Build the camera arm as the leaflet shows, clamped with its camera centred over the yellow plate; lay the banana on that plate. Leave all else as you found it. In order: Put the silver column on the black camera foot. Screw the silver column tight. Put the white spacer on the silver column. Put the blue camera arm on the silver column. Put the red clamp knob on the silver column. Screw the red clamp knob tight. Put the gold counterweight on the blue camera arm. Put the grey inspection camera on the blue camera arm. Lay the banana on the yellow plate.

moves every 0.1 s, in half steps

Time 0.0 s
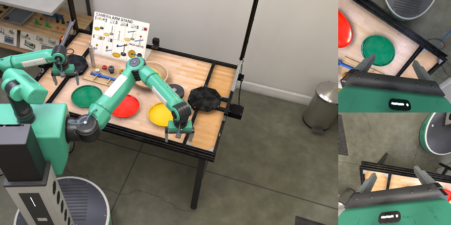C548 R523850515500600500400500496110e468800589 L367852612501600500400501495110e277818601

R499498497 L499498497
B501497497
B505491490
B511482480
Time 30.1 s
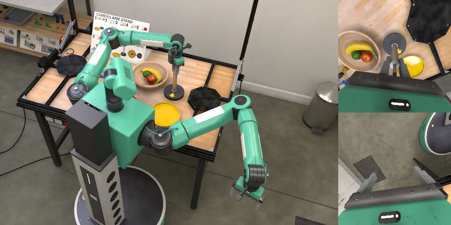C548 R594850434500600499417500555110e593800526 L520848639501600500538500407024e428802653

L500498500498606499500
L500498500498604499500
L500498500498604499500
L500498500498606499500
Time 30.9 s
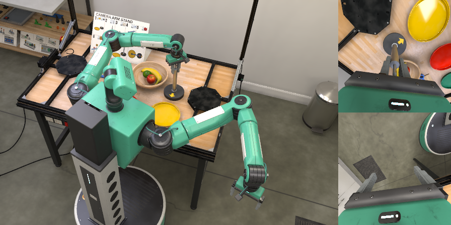C548 R594850435500600499417500555110e593800526 L520849639501600500407501464024e429806654

L499498497498604499500
L499498497498604499500
L499498497498604499500
L499498497498606499500
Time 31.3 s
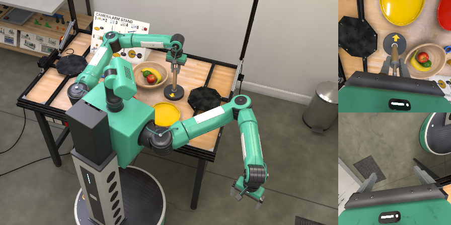C548 R594850434500600499417500555110e593800526 L521849639501600500405501532024e429809654

L498498499498606499500
L498498499500604500500
L498496499500604500500
L498496499500598500500
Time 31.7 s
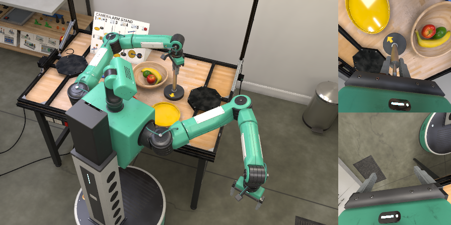C548 R594850434500600499417500555110e593800526 L521849639501600500467500594024e430811654

L498496499500558500500
L498496499500518500500
hold
hold
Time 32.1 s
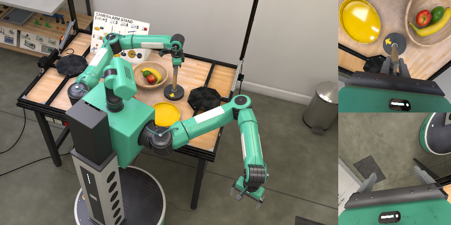C548 R594850434500600499417500555110e593800526 L521849639501600500493500600024e430811654

L498496499500500500510
hold
hold
hold
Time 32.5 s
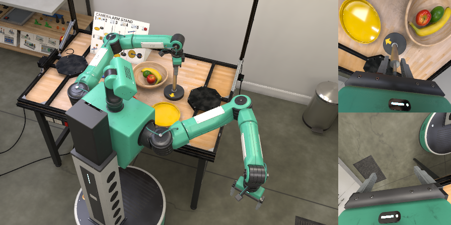C548 R594850434500600499417500555110e593800526 L521848639501600500493500600034e430811654

L496500500500492500500
L496500500500456500500
L496498498500418500500e501488498
L498498499500400500500
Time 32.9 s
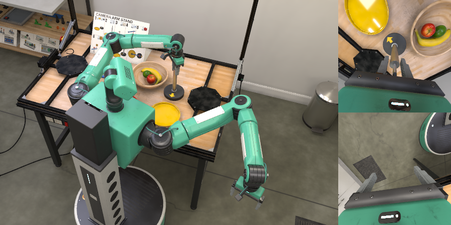C548 R594850434500600499417500555110e593800526 L521848639501600500452500588034e430810654

L498498499500398500500
L498498499500398500500
L496498498500398500500
L496498498500396500500
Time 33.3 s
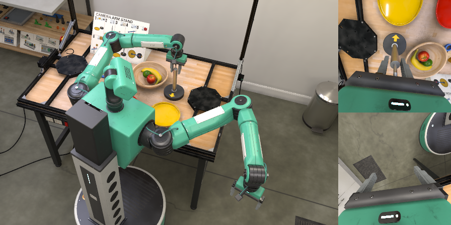C548 R594850434500600499417500555110e593800526 L521849639500600500404500527034e430808654

L498498499500398500500
L498498499500398500500
L496498498500398500500
L496498500500396500500
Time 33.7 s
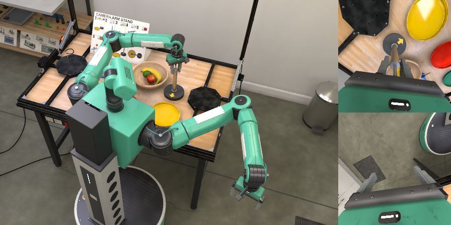C548 R594850434500600499417500555110e593800526 L521849639500600500413500450034e429807653

L497498501501396498500
L498498499501396498500
L496498498500398500500e503486497
L496498500499398502500
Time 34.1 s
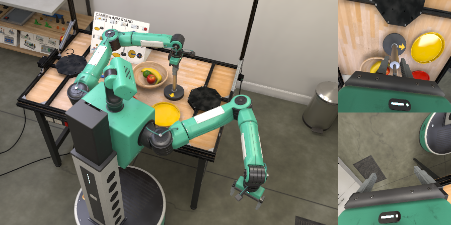C548 R594850434500600499417500555110e593800526 L521849639500600500475500403034e429805653

L498496499500396500500
L498498499500398500500
L498498499500398500500
L497498501500396500500
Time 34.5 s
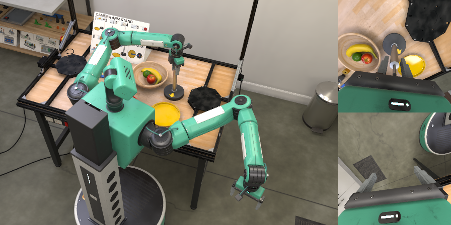C548 R594850434500600499417500555110e593800526 L521848639501600499552499415034e428802653

L496498498500396500500
L496498498502398501500e502482495
L497498501502398501500
L498498499500396500500
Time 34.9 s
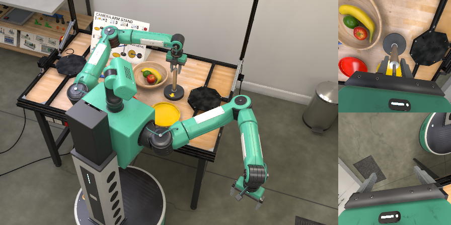C548 R594850434500600499417500555110e593800526 L521848639501600500597499477034e428799652

L498498499500398500500
L496498500500396500500
L496498498500396500500
L498498499500398500500
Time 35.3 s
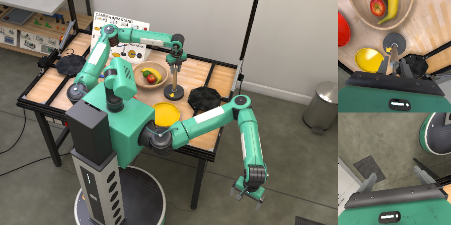C548 R594850434500600499417500555110e593800526 L521848639501600500585499553034e428796651

L498498499500406500500
L496498498500440500500
hold
hold
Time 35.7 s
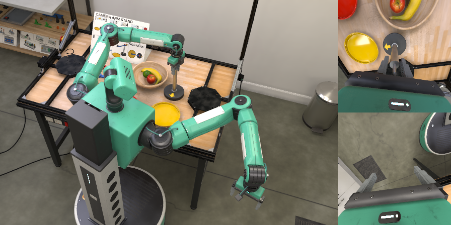C548 R594850434500600499417500555110e593800526 L521848639501600500560499580034e428794651

L497498501500500500466
hold
hold
hold
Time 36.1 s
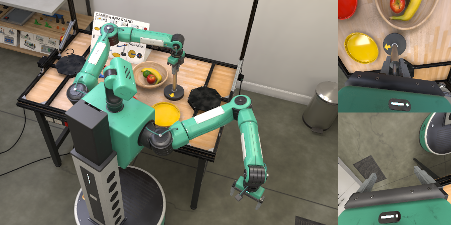C548 R594850434500600499417500555110e593800526 L520848639501600500560499580025e428794651

L498498499498508499500
L498498499498544499500
L498498499500584500500e505512502
L498498499500600500500
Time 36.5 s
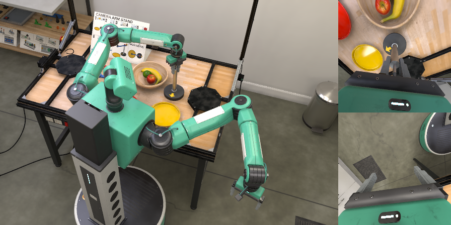C548 R594850435500600499417500555110e593800526 L520848639501600500588499548025e428795651

L498498499498602499500
L498498499498604499500
L498498499498604499500
L498498499498604499500
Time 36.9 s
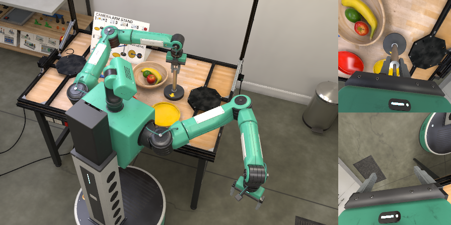C548 R594850434500600499417500555110e593800526 L520848639501600500598499480025e428799652

L498498499498604499500
L500498500498604499500e502508501
L500498500498604499500
L498498499498604499500
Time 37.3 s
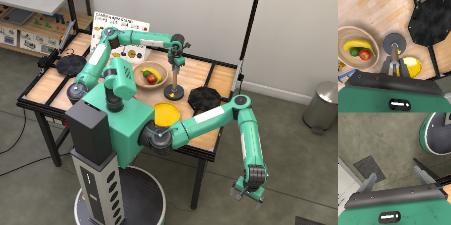C548 R594850434500600499417500555110e593800526 L520849639501600500546500411025e428801653

L498498499498604499500
L500498500498602499500
L500498500498604499500
L498498499498604499500
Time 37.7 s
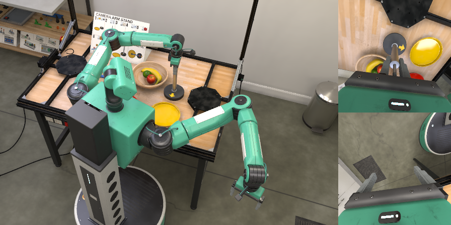C548 R594850434500600499417500555110e593800526 L520849639501600500469501405025e429804653

L498498499498604499500
L498498499498604499500
L498498499498604499500
L498498499498604499500
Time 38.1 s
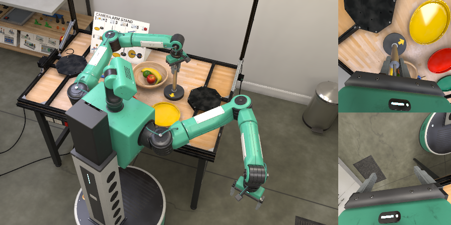C548 R594850434500600499417500555110e593800526 L520849639501600500410501456025e429807654

L498498499498602499500
L498498499498602499500
L498498499498604499500
L498496499500604500500e503502499
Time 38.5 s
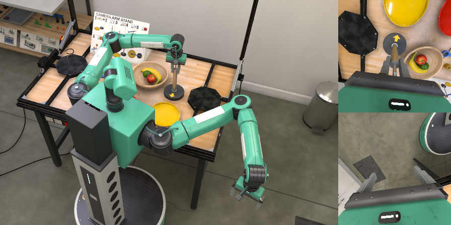C548 R594850434500600499417500555110e593800526 L520849639501600500406501534025e429809654

L498496499500602500500
L498496499500602500500
L498496499500604500500
L498496499500604500500
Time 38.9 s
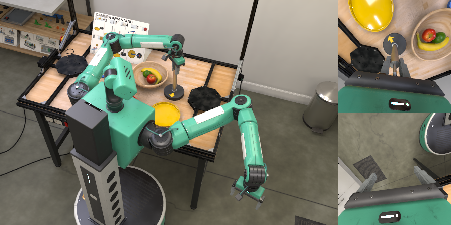C548 R594850434500600499417500555110e593800526 L520849639501600500458500591025e429810654

L498496499500596500500
L498496499500560500500
hold
hold
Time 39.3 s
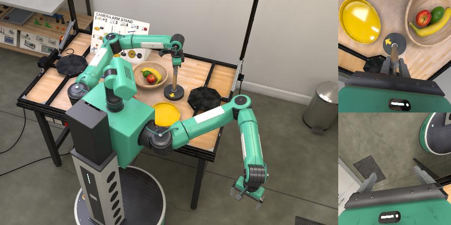C548 R594850434500600499417500555110e593800526 L520849639501600500493500600025e430811654

L498496499500500500500
hold
L498496499500500500510
hold
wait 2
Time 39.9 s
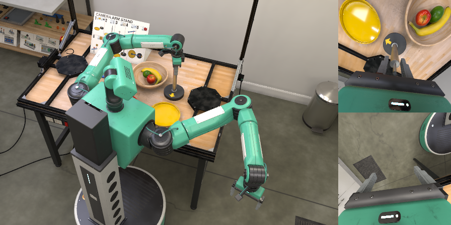C548 R594850434500600499417500555110e593800526 L521848639501600500493500600035e430811654

L496500498500492500500
L498500499500454500500
L498498499500416500500
L496498498500400500500
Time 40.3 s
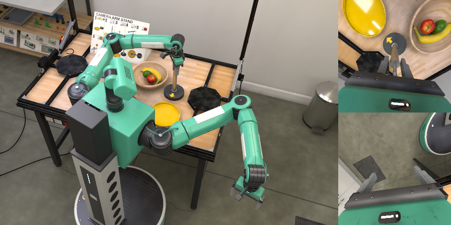C548 R594850434500600499417500555110e593800526 L521848639501600500461500592035e430811654

L496498498500396500500
L497498501500398500500
L497498501500398500500e501488498
L498498499500396500500
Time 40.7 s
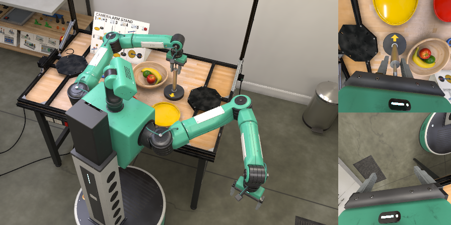C548 R594850435500600499417500555110e593800526 L521849639500600500407500536035e430809654

L496498498500396500500
L496498498500398500500
L498498499500398500500
L498498499500396500500
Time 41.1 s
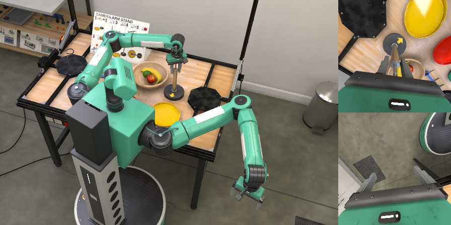C548 R594850434500600499417500555110e593800526 L521849639500600500409500459035e429807653

L498498499500396500500
L496498500500398500500
L496498500500398500500
L496498498500396500500e499484497
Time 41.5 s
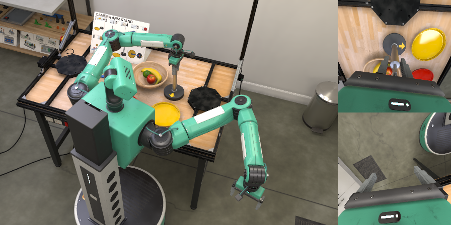C548 R594850434500600499417500555110e593800526 L521848639501600499466500406035e429805653

L498498499502398501500
L498496499502398501500
L496498498500396500500
L497498501500396500500
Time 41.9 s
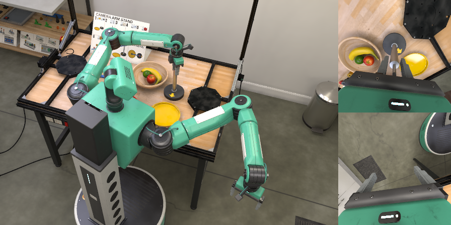C548 R594850434500600499417500555110e593800526 L521848639500600500543499410035e428802653

L497498501500398500500
L498498499500398500500
L496498498500396500500
L496498498502396501500
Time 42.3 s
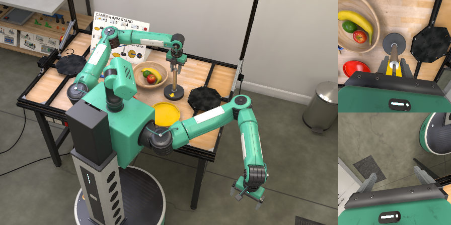C548 R594850434500600499417500555110e593800526 L521848639501600499595499468035e428799652

L498498499502398501500
L498498499500398500500
L496498500500398500500
L496498500500396500500e501480494
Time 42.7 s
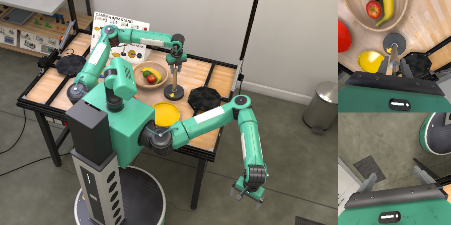C548 R594850434500600499417500555110e593800526 L521849639501600500590499545035e428796652

L498498499500404500500
L498498499500440500500
L498498499500480500500
hold
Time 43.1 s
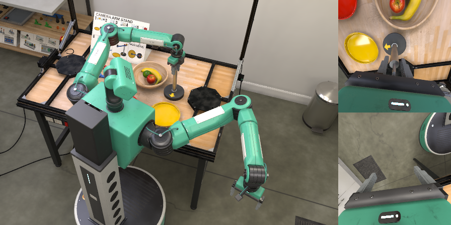C548 R594850434500600499417500555110e593800526 L521848639501600500560500580035e428793651

L498498499500500500492
hold
L496498498500500500492
hold
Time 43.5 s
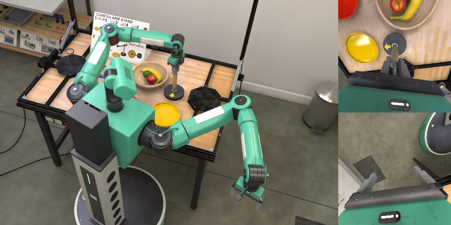C548 R594850434500600499417500555110e593800526 L521848639500600500560500580025e428793651

L497498501500500500492
L497504501
L497508501500508500500
L497510501500546500500
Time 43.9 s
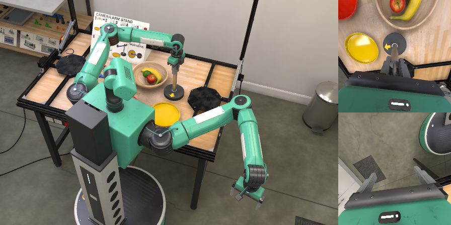C548 R594850434500600499417500555110e593800526 L521848639500600500561500579025e428794651

L497510501498586499500
L497510501498604499500
L497510501498606499500
L497510501498606499500
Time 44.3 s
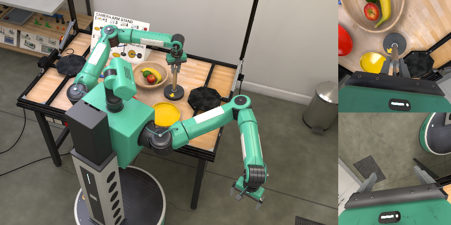C548 R594850434500600499417500555110e593800527 L520848639500600500598500519024e428797652

L499510502498608499500
L499510502498608499500
L499510502498608499500
L499510502498608499500e503518503
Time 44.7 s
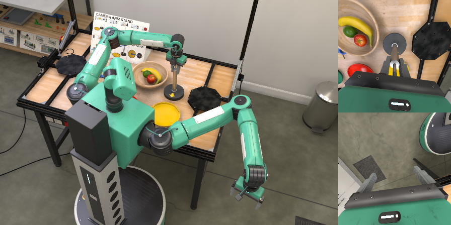C548 R594850434500600499417500555110e593800527 L520849639501600500581500441024e428801653

L500510500498608499500e501514503
L500510500498608499500
L500510500498608499500
L500510500498608499500
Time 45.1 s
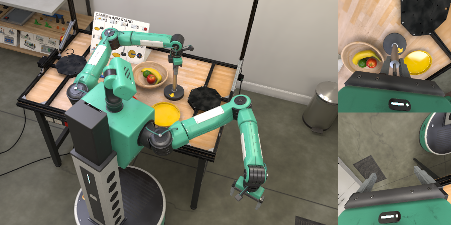C548 R594850434500600499417500555110e593800527 L520849639501600501512500401024e428803653

L500510500498608499500
L500510500498608499500
L500510500498608499500
L501510498498606499500
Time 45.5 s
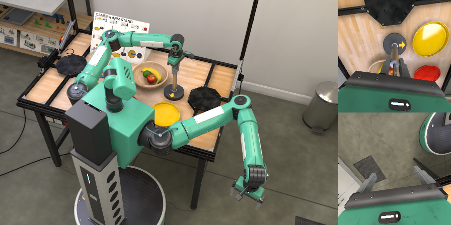C548 R594850434500600499417500555110e593800527 L520849639501600500436501423024e429806654

L501508498498608499500
L501508498498608499500
L499508497500600500500
L499508497500564500500
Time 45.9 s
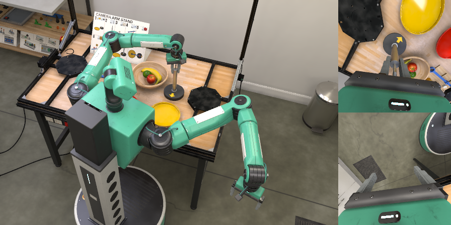C548 R594850434500600499417500555110e593800526 L520849639501600500400501491025e429808654

hold
hold
L500508500498504499500
hold
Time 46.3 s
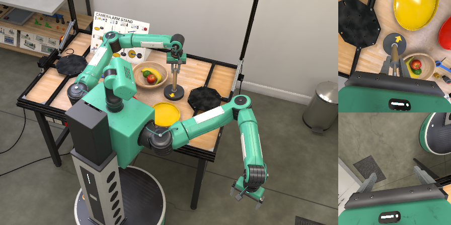C548 R594850434500600499417500555110e593800526 L520849639501600500400501500024e429809654

hold
L498504499500502500490
L498502499500502500516
hold
L498500499
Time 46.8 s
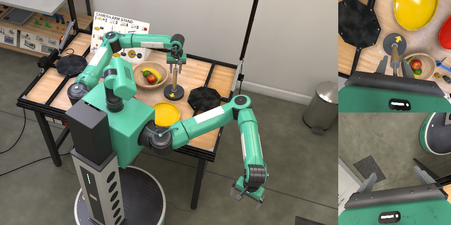C548 R594850435500600499417500555110e593800526 L521849639501600500400501501040e429809654

hold
hold
hold
hold
